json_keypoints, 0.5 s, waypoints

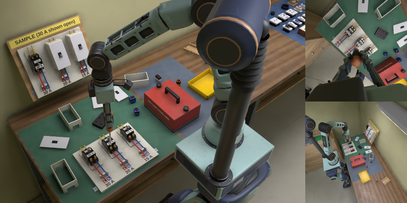R 320 293 1025, 0 0 -100, 90 -44 0, 32. Base. Camera -399 664 1920, 55 -44 -71, -62 -79 1
{"arm": {"points": [320.9, 292.9, 1144.8, 297.2, 303.9, 1024.9, 343.7, 281.1, 1024.8]}, "base": [0.0, 0.0, 0.000]}

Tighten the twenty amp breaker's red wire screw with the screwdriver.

{"arm": {"points": [325.9, 292.8, 1144.5, 318.6, 285.7, 1024.5, 333.6, 299.0, 1024.5]}}
